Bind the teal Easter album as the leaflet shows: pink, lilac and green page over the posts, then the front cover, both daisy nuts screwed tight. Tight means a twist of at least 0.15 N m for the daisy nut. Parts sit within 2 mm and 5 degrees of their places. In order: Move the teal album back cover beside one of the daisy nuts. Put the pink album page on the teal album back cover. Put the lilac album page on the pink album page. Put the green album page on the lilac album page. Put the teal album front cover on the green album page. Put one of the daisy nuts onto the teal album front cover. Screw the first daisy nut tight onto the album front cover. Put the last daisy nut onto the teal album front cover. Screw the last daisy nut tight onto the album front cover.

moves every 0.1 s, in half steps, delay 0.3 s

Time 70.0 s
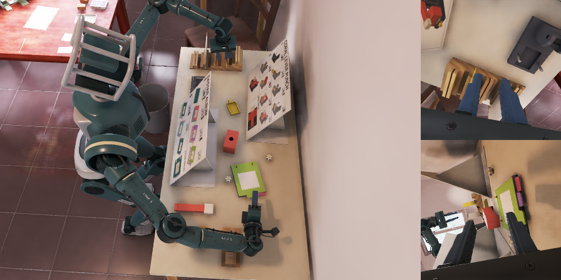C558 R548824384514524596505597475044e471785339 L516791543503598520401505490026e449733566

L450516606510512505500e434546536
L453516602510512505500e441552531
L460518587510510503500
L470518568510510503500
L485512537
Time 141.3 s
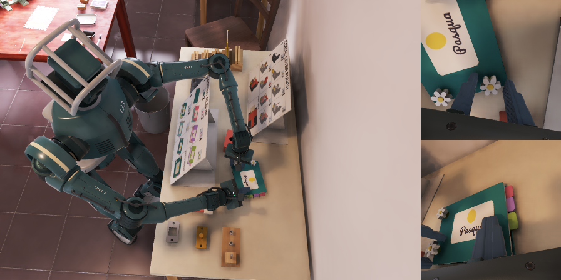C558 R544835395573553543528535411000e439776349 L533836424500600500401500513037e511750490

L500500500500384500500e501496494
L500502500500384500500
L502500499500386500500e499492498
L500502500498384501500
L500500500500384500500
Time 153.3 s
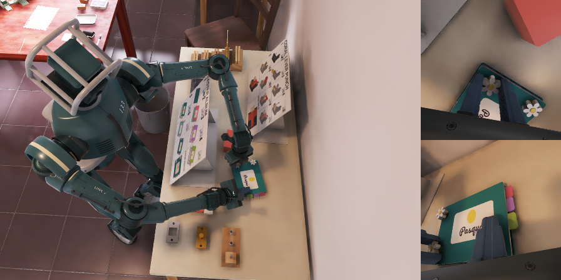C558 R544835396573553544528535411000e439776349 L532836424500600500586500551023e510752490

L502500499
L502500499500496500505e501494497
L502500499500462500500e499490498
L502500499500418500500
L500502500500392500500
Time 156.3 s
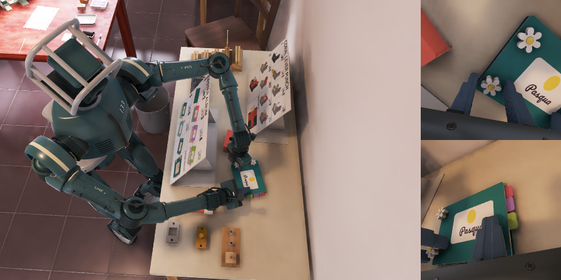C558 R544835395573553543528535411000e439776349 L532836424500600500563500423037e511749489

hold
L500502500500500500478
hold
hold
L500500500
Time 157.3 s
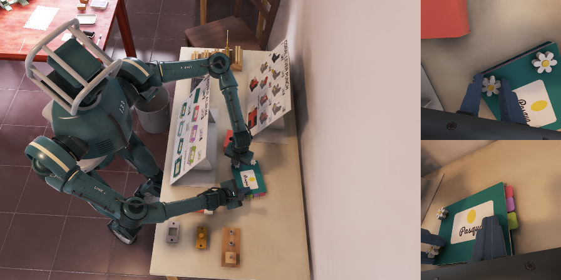C558 R544835395573553543528535411000e439776349 L533836424500600500587500451023e511748489

L500500500500606500500
L500500500500610500500
L500500500500612500500e500500500
L500500500500612500500
L500500500500610500500
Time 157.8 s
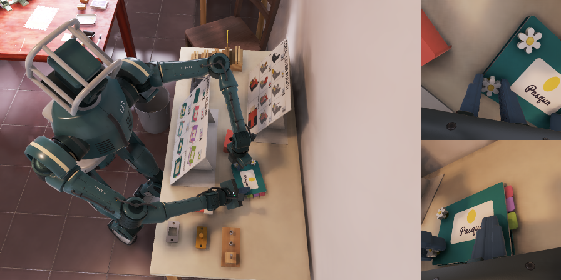C558 R544835395573553543528535411000e439776349 L533836424500600500547500412023e511749489

L501500502500612500500e499502503
L501500502500612500500
L501500502502612499500
L501500502502610499500e500502500
L501500502500610500500
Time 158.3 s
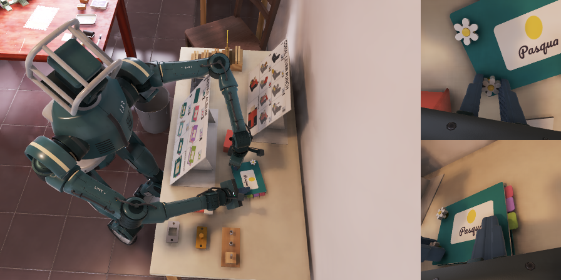C558 R544835395573553544528535411000e439776349 L533836424500600499442500418023e511750489

L501500502500612500500
L501500502502612499500e500500500
L501500502502612499500
L501500502502612499500
L501500502500612500500e500500500
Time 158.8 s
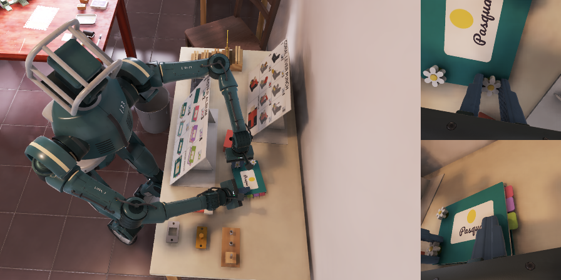C558 R544835395573553544528535411000e439776349 L533836424500600499400500495023e511751490

L500500500500612500500
L500500500500610500500
L500500500500612500500e500502500
L500500500500612500500
L500500500500612500500e500500500
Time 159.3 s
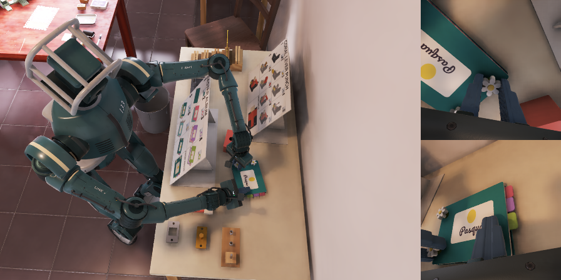C558 R544835396573553544528535411000e439776349 L533836424500600500442500581023e511751490

L500500500500612500500
L500500500500612500500e498496501
L500500500500610500500
L500500500500608500500
L500500500500576500500
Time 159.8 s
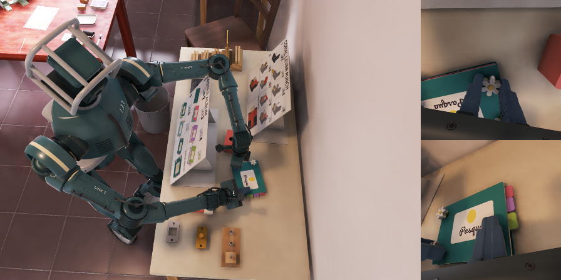C558 R544835396573553544528535411000e439776349 L533836424500600500538500592023e511752490

L500500500500534500500
hold
hold
hold
hold
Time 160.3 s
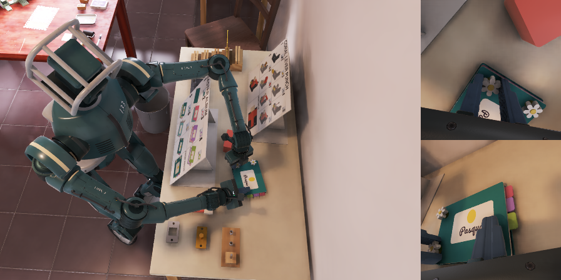C558 R544835395573553544528535411000e439776349 L533836424500600500586500551023e511752490

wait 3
L499500498500500500510
L499500498500500500509
hold
hold
L501500502500482500504e501494497
L501500502500440500500
L502502499500402500500
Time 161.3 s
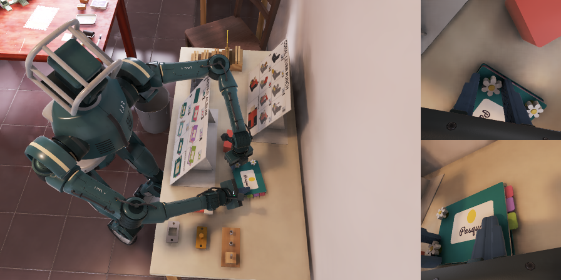C558 R544835395573553544528535411000e439776349 L532836424500600500586500551032e511752490

L502502499500386500500e501500497
L500500500500384500500
L500500500500386500500e501496497
L500502500500386500500
L502500499500384500500e499492498
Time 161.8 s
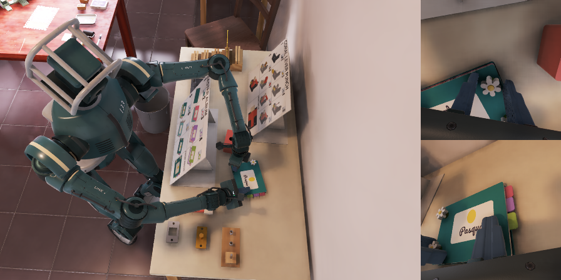C558 R544835395573553544528535411000e439776349 L532836424500600500523500597036e511752490

L500500500500384500500
L500500500500384500500
L500500500500386500500e501498497
L500502500500384500500
L500500500500384500500
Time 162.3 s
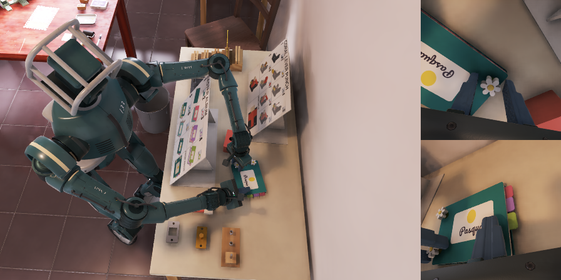C558 R544835395573553543528535411000e439776349 L532836424500600499428501569036e511751490

L500502500501384502500e501498497
L500502500501386502500
L500502500500386500500e499492498
L501500502500384500500
L502498499500384500500
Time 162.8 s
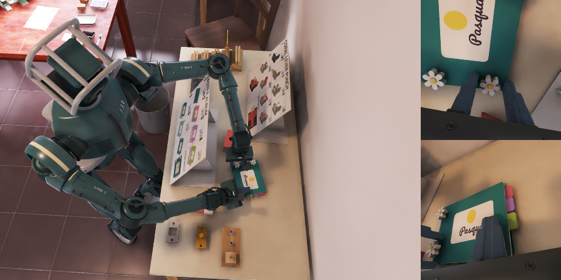C558 R544835395573553543528535411000e439776349 L532836424500600500404500472036e511750489

L502498499500386500500e500496500
L500502500500384500500
L500502500500384500500e501496497
L500502500500384500500
L502500499499384498500e501494497
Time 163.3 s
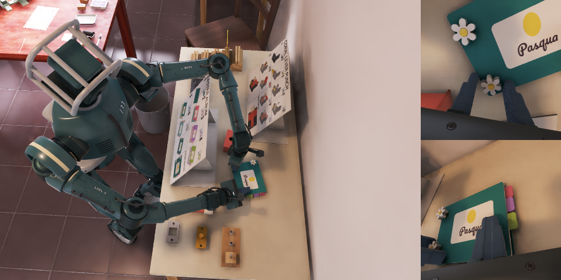C558 R544835395573553543528535411000e439776349 L532836424500600500465500406036e511750489

L502500499500384500500
L501500497500394500500
L500502500500412500500e499494498
L500500500500438500500
L500498500500468500500
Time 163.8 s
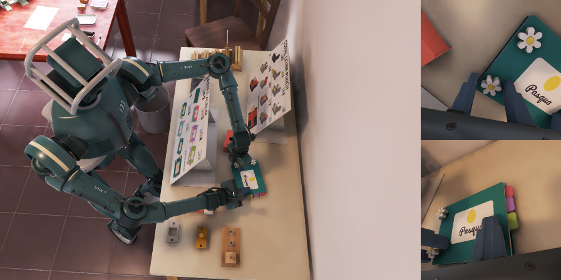C558 R544835395573553543528535411000e439776349 L532836424500600500564500423036e511749489

hold
hold
L500502500500500500478
hold
hold
hold
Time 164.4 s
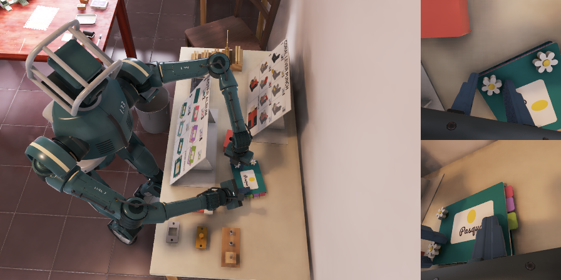C558 R544835395573553543528535411000e439776349 L532836424500600500587500451036e511748488

hold
hold
L500502500500516500500
L500502500500556500500
L500502500500592500500
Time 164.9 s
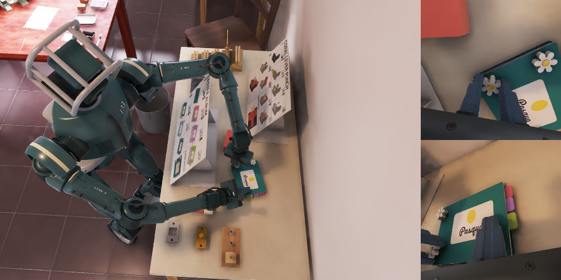C558 R544835395573553543528535411000e439776349 L532836424500600500587500452023e511748488

L500502500500606500500e500498500
L500502500500608500500
L500502500500608500500
L500502500500610500500
L500502500500610500500e500500500
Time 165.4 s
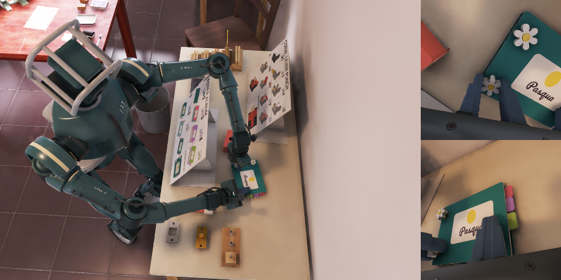C558 R544835395573553544528535411000e439776349 L532836424500600500531500405023e511749489

L500502500500608500500
L500502500500608500500
L500502500500608500500
L500502500500608500500e500502500
L500502500500608500500
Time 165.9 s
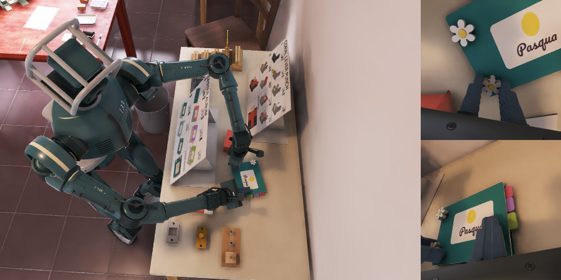C558 R544835395573553543528535411000e439776349 L532836424500600500446500416023e511749489

L500502500500608500500
L500502500500610500500e501500497
L500502500500610500500
L500502500500610500500
L500502500500608500500e500504500
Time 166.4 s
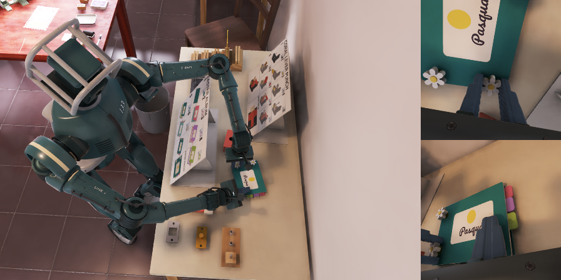C558 R544835395573553543528535411000e439776349 L532836424500600500400500507023e511751490

L500502500500608500500
L500502500500608500500
L500502500500608500500e498496501
L500502500500610500500
L500502500500610500500
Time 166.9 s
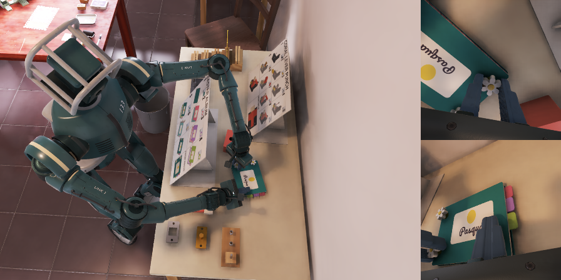C558 R544835395573553543528535411000e439776349 L532836424500600500450500587023e511752490

L501502502500610500500
L501502502500594500500e499500503
L501502502500556500500
hold
hold
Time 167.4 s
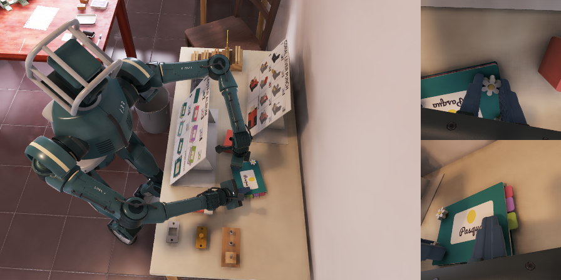C558 R544835395573553543528535411000e439776349 L532836424500600500540500591023e511752490

R501490497 L500502500500502500510
R502470496498500501540 L500500500500502500513
R512448488 L500494500
R521436477 L498482501500500500505
R533432466 L494458506
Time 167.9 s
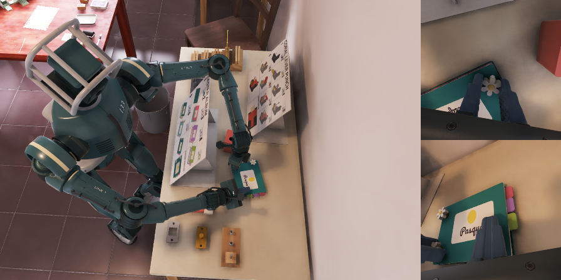C558 R544832395573553543528535411000e440772348 L532837424500600500548500588033e511752490

R539432460 L488436515
R535444465 L471424529e484462550
R525460473 L458426542
R512480485 L461438543
R506492494 L469452533500500500503
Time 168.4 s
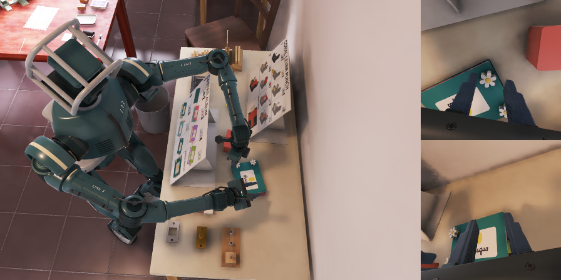C558 R552816387573553543527535410040e441766348 L529824428500600500548500587038e509746496

R502500499 L483474518
hold
L500500500
L500500500
hold
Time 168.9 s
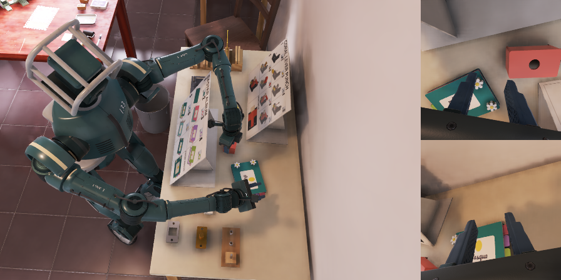C558 R553813385573553543527535410040e442766349 L523814435501600500548500587041e505743506

hold
hold
hold
hold
hold
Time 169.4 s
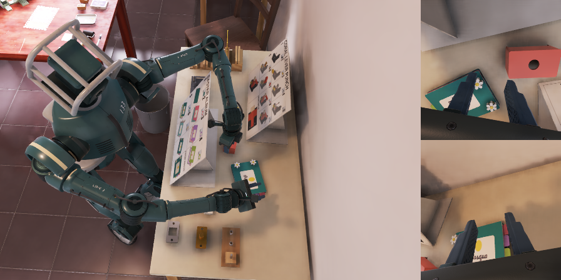C558 R553813385573553543527535410040e442766349 L523814435500600500548500587041e505743506

hold
hold
hold
hold
hold
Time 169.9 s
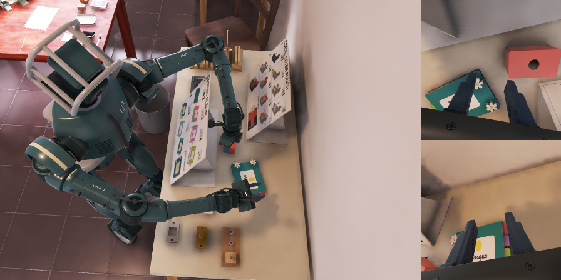C558 R553813385573553543527535410040e442766349 L523814435500600500548500587041e505743506

done
